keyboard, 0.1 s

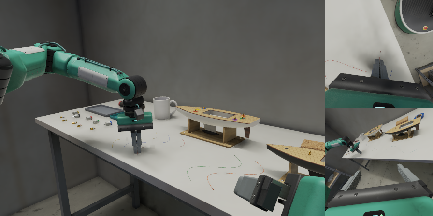R 133 178 233, -1 43 90, 89 42 -19, 110. L -98 341 797, 1 100 -1, -100 1 -10, 1. Camera 1153, -1 25 97, 100 4 0

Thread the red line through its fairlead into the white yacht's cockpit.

L> d2 r10 w1 e1 z4
